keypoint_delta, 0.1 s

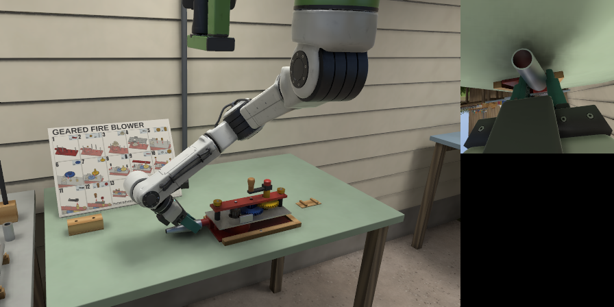R -93 582 973, 63 70 32, -45 0 89, 31. Base. Camera 609, 1 33 94, 100 -4 0

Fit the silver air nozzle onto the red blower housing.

R501499499495500510504500490
